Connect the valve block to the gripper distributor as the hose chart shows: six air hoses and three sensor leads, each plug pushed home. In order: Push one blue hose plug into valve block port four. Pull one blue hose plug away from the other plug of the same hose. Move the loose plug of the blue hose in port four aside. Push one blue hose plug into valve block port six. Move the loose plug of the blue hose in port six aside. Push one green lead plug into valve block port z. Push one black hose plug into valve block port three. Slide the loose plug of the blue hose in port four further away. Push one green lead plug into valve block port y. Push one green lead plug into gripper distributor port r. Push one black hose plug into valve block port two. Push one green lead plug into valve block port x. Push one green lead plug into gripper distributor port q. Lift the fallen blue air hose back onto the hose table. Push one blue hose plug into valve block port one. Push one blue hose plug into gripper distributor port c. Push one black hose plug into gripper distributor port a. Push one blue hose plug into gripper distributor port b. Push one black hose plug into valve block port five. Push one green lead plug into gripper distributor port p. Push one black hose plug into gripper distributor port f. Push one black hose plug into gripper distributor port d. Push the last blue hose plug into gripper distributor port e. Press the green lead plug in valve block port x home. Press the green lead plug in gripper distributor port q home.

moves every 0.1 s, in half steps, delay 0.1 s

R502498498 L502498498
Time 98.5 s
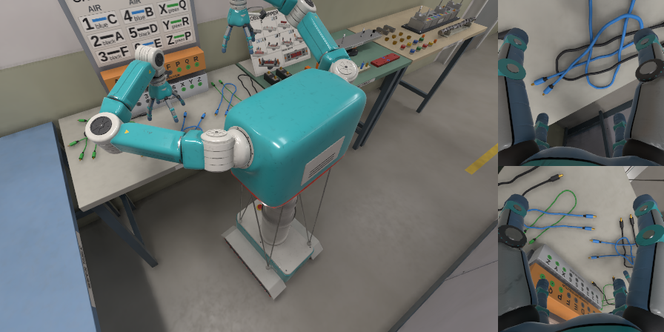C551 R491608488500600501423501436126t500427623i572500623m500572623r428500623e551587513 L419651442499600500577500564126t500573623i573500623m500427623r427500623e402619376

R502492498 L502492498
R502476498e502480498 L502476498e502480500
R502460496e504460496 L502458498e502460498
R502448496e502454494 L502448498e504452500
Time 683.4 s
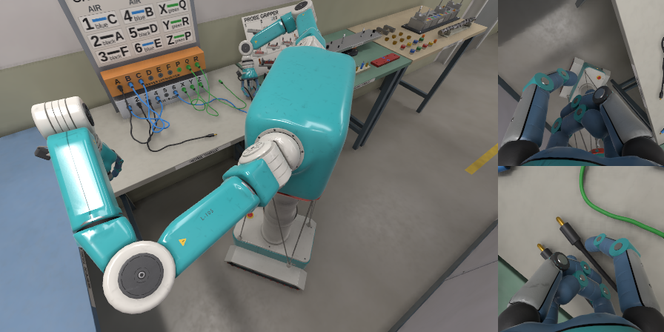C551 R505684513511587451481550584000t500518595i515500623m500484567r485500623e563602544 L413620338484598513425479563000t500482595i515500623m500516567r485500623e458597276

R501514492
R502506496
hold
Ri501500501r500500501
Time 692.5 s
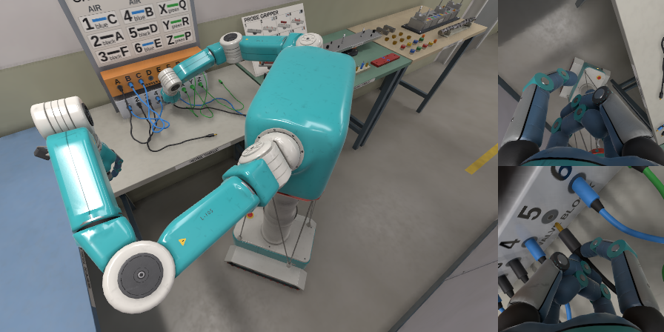C551 R408675489471582549542557430000t500518595i509500619m500484567r492500619e486616499 L413619338484598513425479563000t500482595i515500623m500516567r485500623e458597276

R495496508
R495496508
R495494508
R496494506
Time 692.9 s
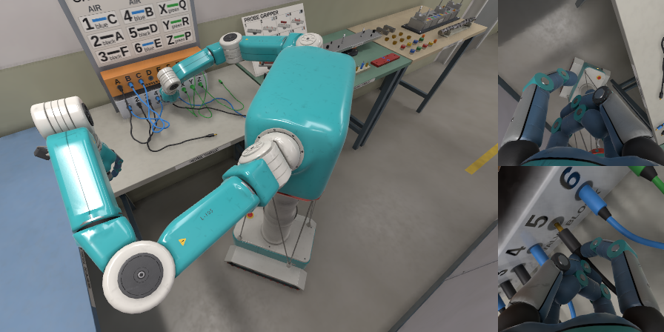C551 R407675490471582550542558430000t500518595i509500619m500484567r492500619e485616499 L413619338484598513425479563000t500482595i515500623m500516567r485500623e458597276

R496494504
R498496504
hold
hold
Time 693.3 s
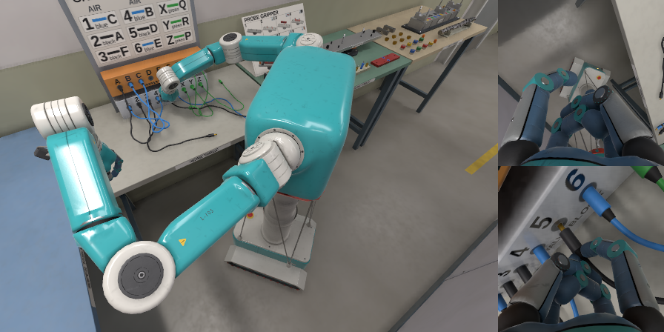C551 R407675490471582549542557430000t500518595i509500619m500484567r492500619e485615499 L413619337484598513425479563000t500482595i515500623m500516567r485500623e458597276

hold
R497496510
R493496519
R492496521
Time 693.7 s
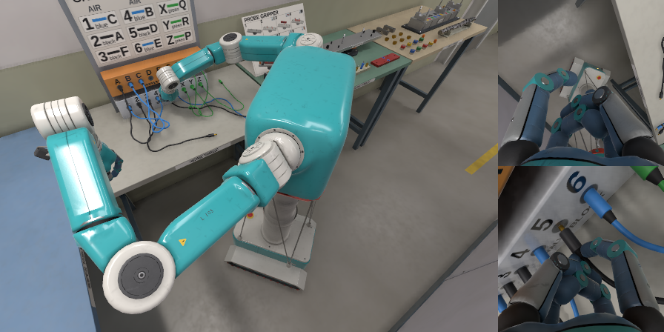C551 R406675491471582549542557430000t500518595i509500619m500484567r492500619e485615499 L413619337484598513425479563000t500482595i515500623m500516567r485500623e458597276

R492496521
R490496525
R490496523
R492496521
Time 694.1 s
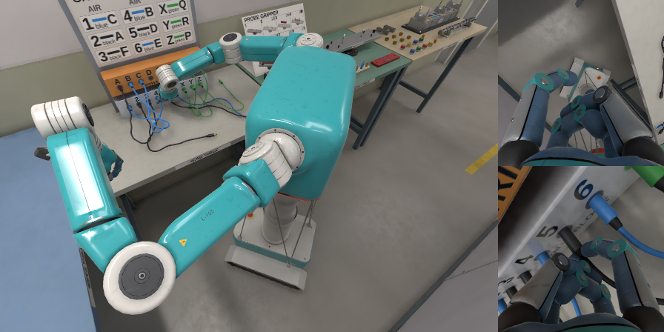C551 R405675493471582549543557430000t500518595i510500619m500484567r493500618e485616498 L413619337484598513425479563000t500482595i515500623m500516567r485500623e458597276

R494496521
R497496514
R501496510
R502496504
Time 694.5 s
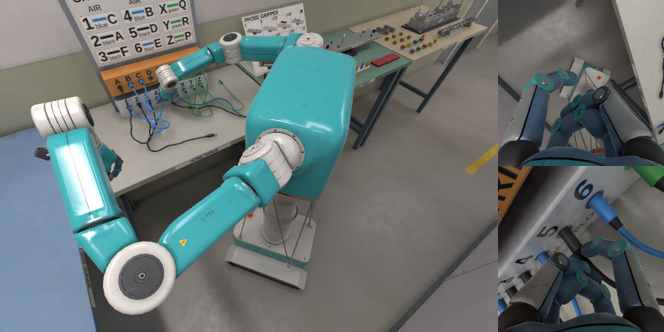C551 R405675493471582549542557430000t500518595i509500619m500484567r493500618e485615498 L413619337484598513425479563000t500482595i515500623m500516567r485500623e458597276

R504496502
R504496500
hold
hold
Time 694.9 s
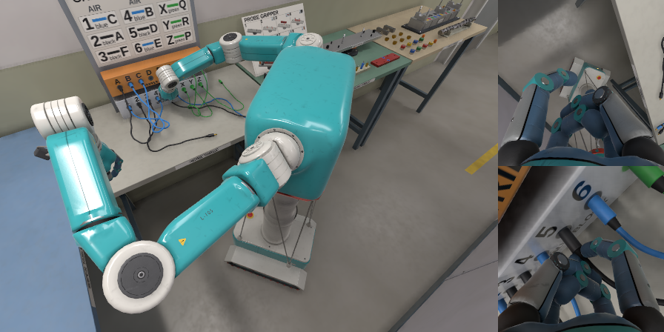C551 R406674493471582550542558430000t500518595i509500619m500484567r492500619e485615499 L413619338484598513425479563000t500482595i515500623m500516567r485500623e458597276

hold
Ri502500498r497500499
Ri507500499r493500499
Rr493500499
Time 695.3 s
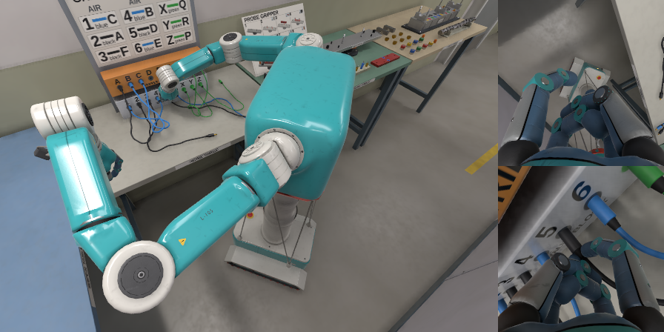C551 R406674493471582550542558430000t500518595i511500618m500484567r490500618e485615499 L413619338484598513425479563000t500482595i515500623m500516567r485500623e458597276

Ri507500499r492500500
Ri504500503r495500504
Ri499500502r501500502
Ri496500502r504500502
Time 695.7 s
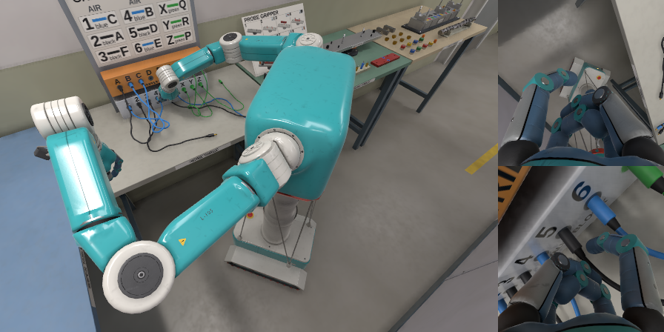C551 R406674493471582550542558430000t500518595i517500619m500484567r483500620e485615499 L413619338484598513425479563000t500482595i515500623m500516567r485500623e458597276

Ri496500502r503500502
Ri499500502r500500502
Ri501500502r499500502
hold
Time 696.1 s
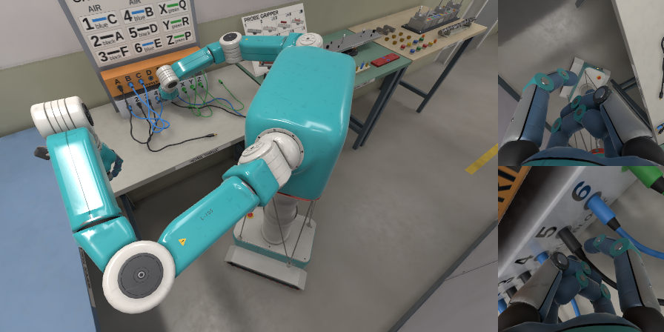C551 R406674493471582550542558430000t500518595i515500622m500484566r485500622e485615499 L413619338484598513425479563000t500482595i515500623m500516566r485500623e458597276

hold
R506486494i500500501
R509472487
R517448485
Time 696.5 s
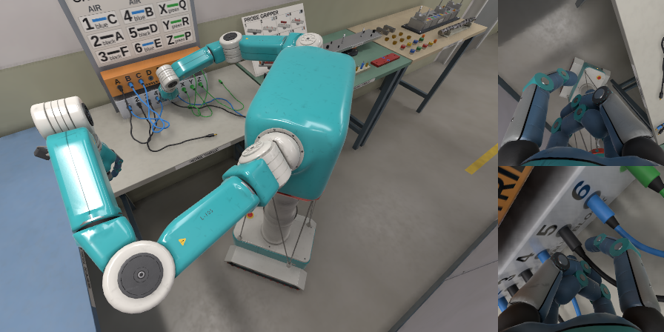C551 R406673492471582550542558430000t500518595i515500623m500484567r485500623e485615499 L413620338484598513425480563000t500482595i515500623m500516567r485500623e458597276

R523424486498500500500
R528402500
R533390513498498498500
R544392529
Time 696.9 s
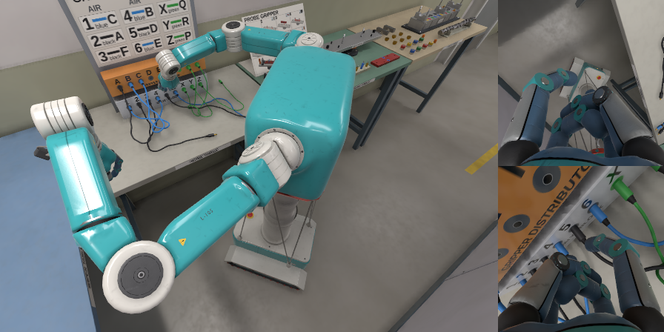C551 R412652491470582549542557430000t500518595i515500623m500484567r485500623e488603507 L413619338484598513425479563000t500482595i515500623m500516567r485500623e458597276

R560402544498500498500
R577428558496500498500
R592454569
R600480574498500496500e590482579
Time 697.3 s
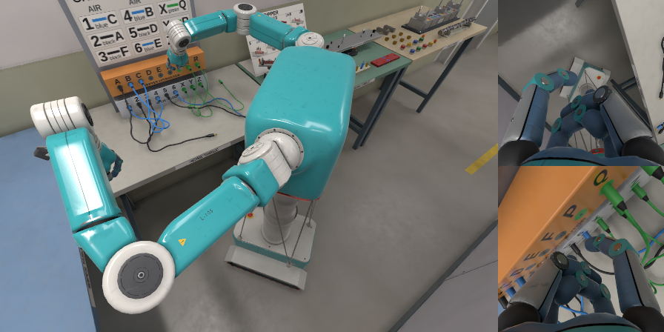C551 R428637504471583547543555429000t500518595i515500623m500484567r485500623e502595523 L413620338484598513425480563000t500482595i515500623m500516567r485500623e458597276

R600494574498500496500e600482572
R598508575498498498500e607494566
R598522575496500498500e613502557
R592544569496500498500e606506544
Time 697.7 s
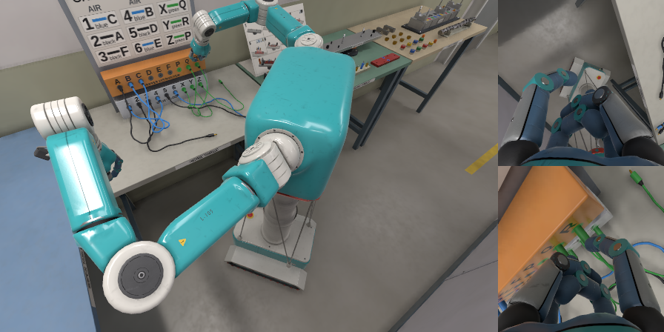C551 R446638519471584545545554428000t500518595i515500623m500484567r485500623e519593535 L413620337484598513425480563000t500482595i515500623m500516567r485500623e458597276

R583564562
R568582553498500496500
R556594544
R545596539
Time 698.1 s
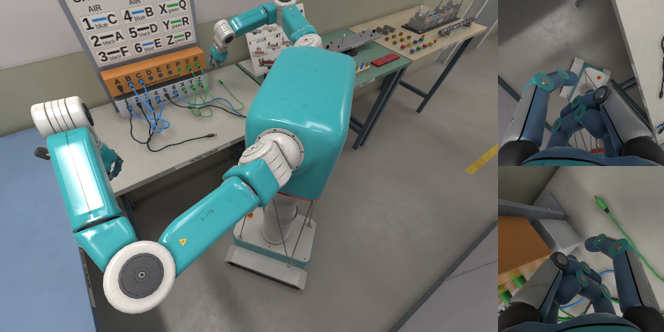C551 R464656533473586543546551427000t500518595i515500623m500484566r485500623e543597543 L413619338484598513425479563000t500482595i515500623m500516566r485500623e458597276

R537592533498498500500
R520582527
R506570520
R499552512e488518499
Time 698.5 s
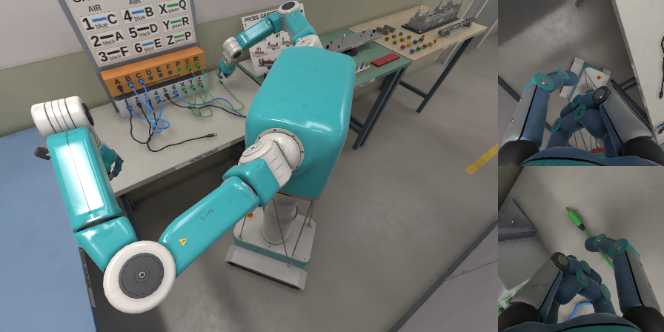C551 R469675539472587542546550427000t500518595i515500623m500484567r485500623e547604544 L413619338484598513425479563000t500482595i515500623m500516567r485500623e458597276

R499532508e492514499
R498512504500500500500e494512498
Re498502500
R500498500 Le502500498
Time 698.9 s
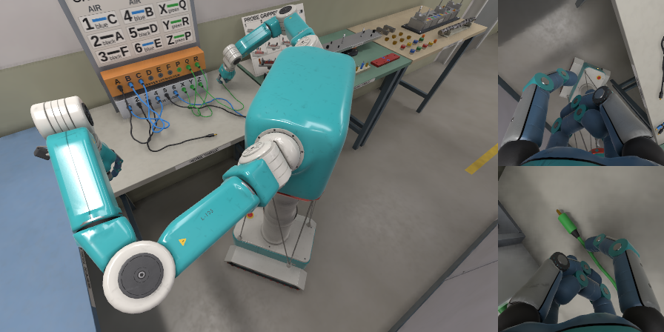C551 R468680540473587542546550427000t500518595i515500623m500484567r485500623e546605544 L413619338484598513425479563000t500482595i515500623m500516567r485500623e458597276

hold
hold
hold
hold
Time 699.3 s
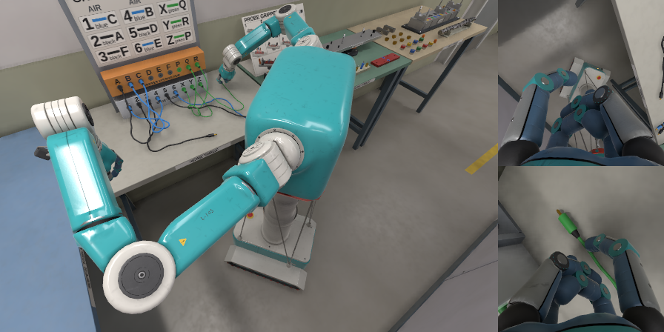C551 R468680540473587542546550427000t500518595i515500623m500484567r485500623e545605544 L413619338484598513425479563000t500482595i515500623m500516567r485500623e458597276

R498500504
R495504510502502500500
R493510515
R491514517
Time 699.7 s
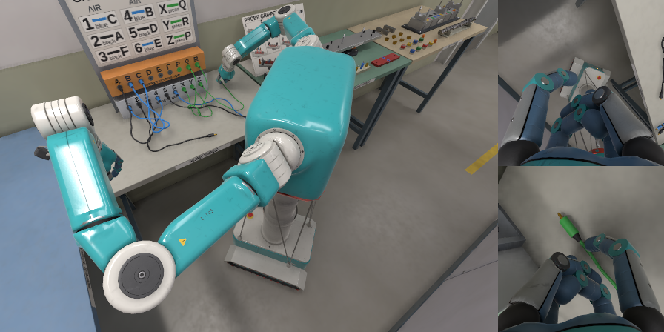C551 R467682542473586543546550427000t500518595i515500623m500484567r485500623e544606544 L413619338484598513425479563000t500482595i515500623m500516567r485500623e458597276

R491516515
R495518512500502500500
R497516508
R496514504
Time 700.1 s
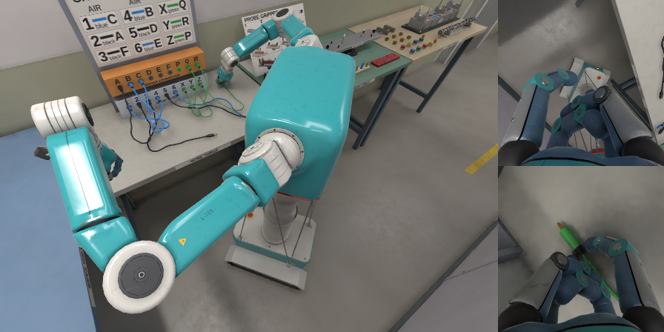C551 R466685545474587543545550426000t500518595i515500623m500484566r485500623e543608544 L413619338484598513425479563000t500482595i515500623m500516567r485500623e458597276

R500508502
Rr499500501
Ri502500501r498500502
Rr497500503
Ri503500502
R502510502r495500503
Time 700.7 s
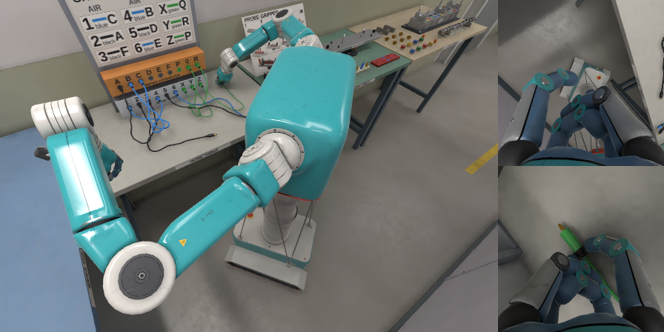C551 R465686545473586543545551427000t500518595i515500623m500484567r487500623e543609543 L413619337484598513425479563000t500482595i515500623m500516567r485500623e458597276

R502512502r493500503
hold
hold
Ri488500495r513500494
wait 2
R504508500i499500500r503500499
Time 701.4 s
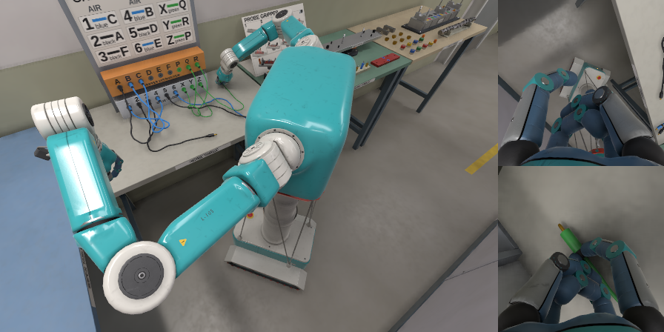C551 R465686545473586543545551427000t500518595i509500621m500484567r493500620e542609543 L413619337484598513425479563000t500482595i515500623m500516567r485500623e458597276

Ri500501501r502500500
Ri501501502r501500500
Ri502501503r500501501
Ri504501502r499501501
Ri505501503r499501501
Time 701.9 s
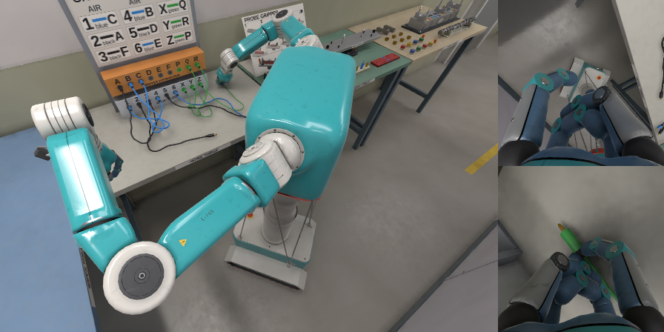C551 R465686545473586543545551427000t500518595i509500621m500484567r492500621e542609543 L413619337484598513425479563000t500482595i515500623m500516567r485500623e458597276

Ri506501503r499501501
Ri507501504r498501502
Ri508501504r497501502
Ri489500496r512500494
Ri486500491r514500491
hold
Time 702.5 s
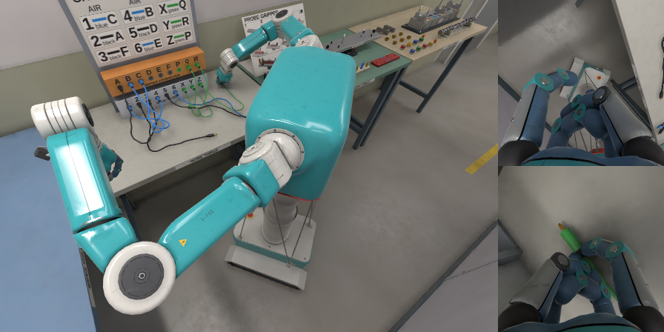C551 R465686545473586543545551427000t500518595i509500621m500484567r493500621e542609543 L413619337484598513425479563000t500482595i515500623m500516567r485500623e458597276

Ri487500492
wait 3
Rr512500492
hold
Ri488500493
hold
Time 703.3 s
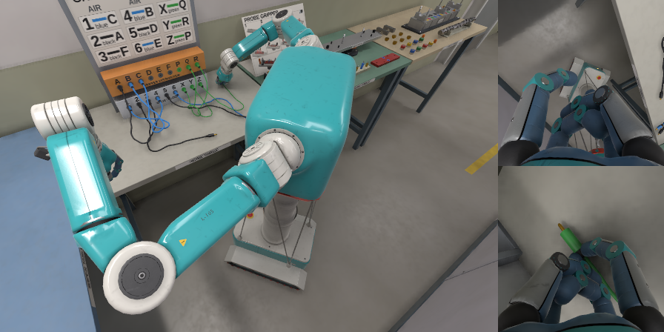C551 R465686545473586543545551427000t500518595i509500621m500484567r493500620e542609543 L413619337484598513425479563000t500482595i515500623m500516567r485500623e458597276

hold
R504500500
R506488498
R513464485500494500500
R520438468500490500500
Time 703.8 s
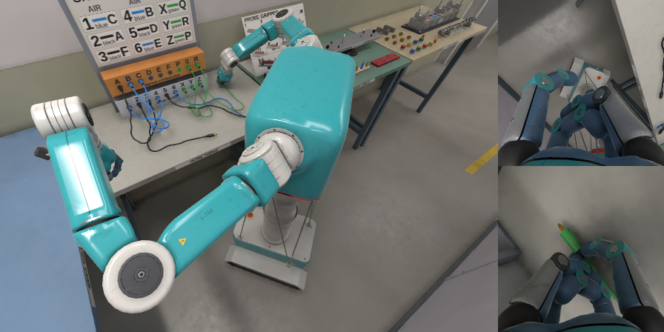C551 R466685545474586543546550427000t500518595i509500621m500484567r493500620e543609543 L413620338484598513425480563000t500482595i515500623m500516567r485500623e458597276

R520426452502492500500
R516420445502494500500
R509422441502498500500
R501420440502502502500
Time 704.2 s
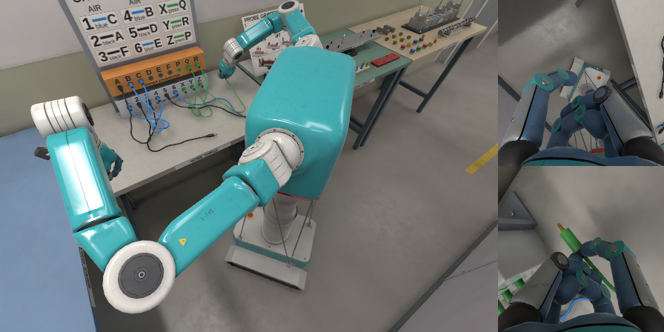C551 R469669534471586542550551430000t500518595i509500621m500484567r493500620e547601544 L413619338484598513425479563000t500482595i515500623m500516566r485500623e458597276

R495422436502504502500
R491424437502504502500
R485426435502502502500e451476488
R479430433504498502500
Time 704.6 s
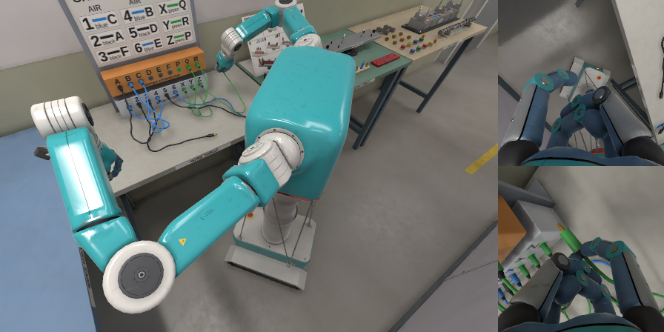C551 R467650519470584545547554430000t500518595i509500621m500484567r493500620e539595542 L413619338484598513425479563000t500482595i515500623m500516567r485500623e458597276

R469436434504490502500
R459444433504482504500
R449454434504480504500
R439466437504484504500
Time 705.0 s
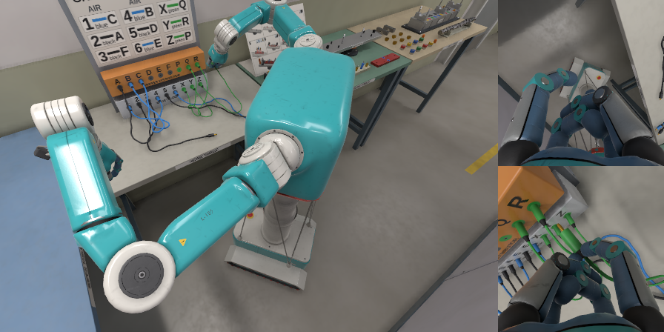C551 R459638504463582544553557437000t500518595i509500621m500484567r493500620e525593537 L413619338484598513425479563000t500482595i515500623m500516567r485500623e457597276

R427488443502498504500
R420508450502512502500
R417526462500520498500
R418538476496522498500
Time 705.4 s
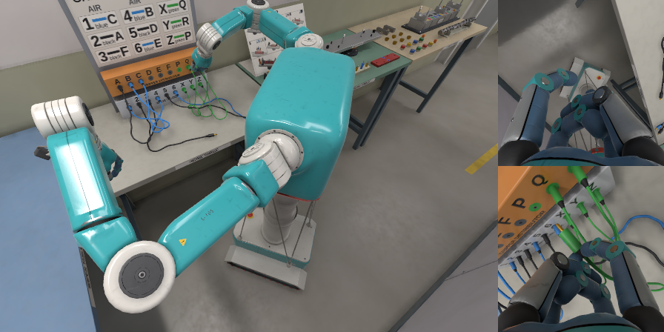C551 R444638494464581546550559436000t500518595i509500621m500484567r493500620e510595529 L413619338484598513425479563000t500482595i515500623m500516567r485500623e457597276

R434546505494516496500e459522465
R454546528492506497500
R472532532
R486518521
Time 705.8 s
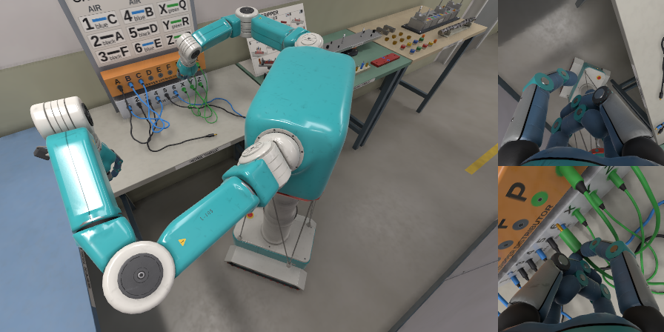C551 R430649496472584545546554429000t500518595i509500621m500484567r493500620e500601521 L413619338484598513425479563000t500482595i515500623m500516567r485500623e458597276

R495504510
hold
hold
hold
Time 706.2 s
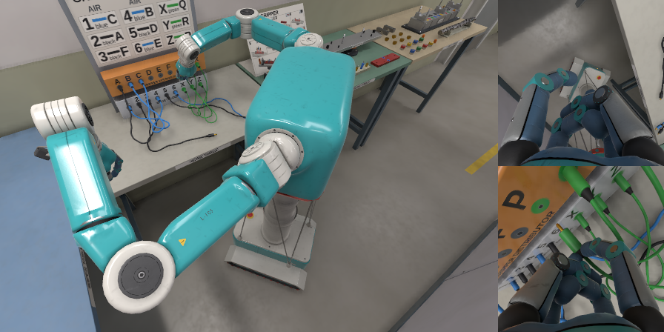C551 R429650498471584545546554429000t500518595i509500621m500484567r493500620e500601522 L413619338484598513425479563000t500482595i515500623m500516567r485500623e458597276

R498496502
R496494506498500498500
R493492511496500498500
R491490515494500498500
